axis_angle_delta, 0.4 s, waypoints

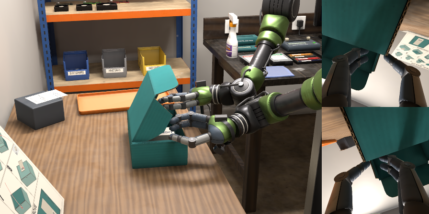R 413 -108 99, 97 23 -3, -22 96 19, 21, tips 0 -21 145, 12 17 146, -12 18 147. L 404 89 97, 99 -13 -3, 12 97 -19, 35, tips 0 28 145, 12 -23 147, -12 -24 147. Base. Camera 513 1135 596, -6 -92 -38, -100 8 -2

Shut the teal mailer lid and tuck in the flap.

right position: 0.0 0.0 0.0; rotation: 0.91 -0.13 -0.38 0.1; gripper: 2.2; thumb: 0.0 0.1 0.0; index: 0.0 0.1 0.0; middle: 0.0 0.1 0.0
left position: 0.0 0.0 0.0; rotation: -0.02 0.24 0.97 0.1; gripper: 4.7; thumb: 0.0 0.4 0.1; index: 0.0 -0.8 0.0; middle: 0.0 -0.7 0.0
